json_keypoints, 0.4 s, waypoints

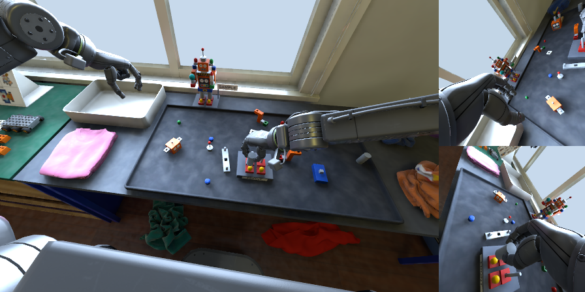R 425 -48 132, 0 0 -100, 63 77 0, 17, tips 13 25 104, 20 54 105, 5 55 105, -8 33 49, -18 33 44. L 499 320 282, 0 -1 -100, -87 50 -1, 36, tips 13 -15 105, 20 -63 106, 5 -64 105, -8 -34 56, -18 -33 50. Base. Camera 127 12 552, 61 8 -79, 14 -99 0
{"right": {"points": [424.4, -48.6, 251.8, 412.9, -62.7, 131.8, 436.2, -34.1, 131.9], "thumb": [12.8, 24.9, 103.9], "index": [19.8, 54.0, 104.9], "middle": [5.4, 54.8, 104.6], "ring": [-8.1, 33.5, 48.9], "little": [-17.7, 33.3, 44.1]}, "left": {"points": [498.0, 321.3, 402.4, 474.2, 334.3, 282.2, 522.9, 306.3, 282.7], "thumb": [12.9, -14.7, 105.2], "index": [19.6, -63.3, 105.7], "middle": [5.1, -63.7, 105.5], "ring": [-8.3, -33.8, 55.6], "little": [-18.2, -33.0, 50.2]}, "base": [0.0, 0.0, 0.000]}

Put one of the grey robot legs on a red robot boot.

{"right": {"points": [466.0, -96.0, 270.0, 457.9, -103.5, 150.0, 473.2, -87.8, 150.0], "thumb": [14.7, 40.9, 98.9], "index": [18.9, 45.7, 102.5], "middle": [5.1, 47.9, 101.9], "ring": [-8.2, 34.1, 48.2], "little": [-17.7, 34.3, 43.0]}, "left": {"points": [498.3, 320.8, 402.5, 474.5, 333.9, 282.3, 523.2, 305.9, 282.7], "thumb": [12.8, -14.9, 105.1], "ring": [-8.3, -33.7, 55.8], "little": [-17.8, -32.2, 49.9]}, "base": [0.1, 0.0, 0.000]}
